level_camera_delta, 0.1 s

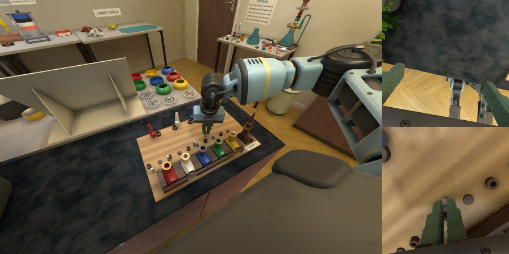R 65 418 353, 0 100 0, 100 0 -2, 6. L -375 205 40, 0 100 0, 88 0 48, 110. Base. Head -29 48. Camera 466, 0 74 67, 100 0 0

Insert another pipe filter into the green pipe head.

R502489496501499500498
